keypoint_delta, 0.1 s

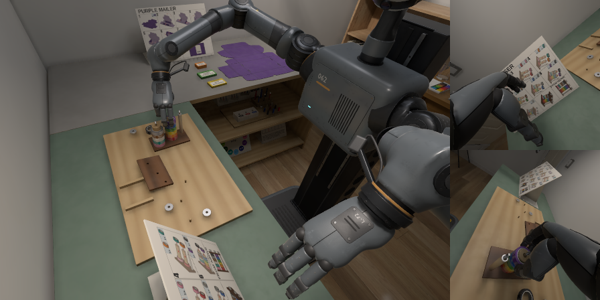R -179 545 694, 0 100 0, 10 0 -100, 37, tips 17 18 124, 26 72 125, 6 72 125, -13 42 57. L 158 391 151, 0 100 0, 90 0 44, 96, tips 17 13 122, 29 -106 123, 6 -107 125, -18 -107 121. Base. Camera 660, 4 71 70, 100 -5 0

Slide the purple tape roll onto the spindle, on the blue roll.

R500500500499500504500500495t500498500i500501500m500501500r500500500 L500500500 B500500500
